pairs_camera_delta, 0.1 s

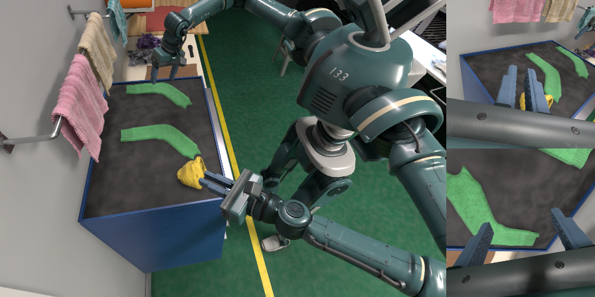R -231 -270 865, -39 61 69, -62 38 -69, 80. L -39 73 535, -85 -32 42, 52 -66 54, 13. Base. Camera 1639, 4 -62 -79

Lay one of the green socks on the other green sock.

R: position x=-15 y=-15 z=+17 rotation rx=+4.3 ry=-7.4 rz=-4.1 | L: position x=+0 y=+0 z=+0 | base forward=+0 left=+0 turn_left=+0.0
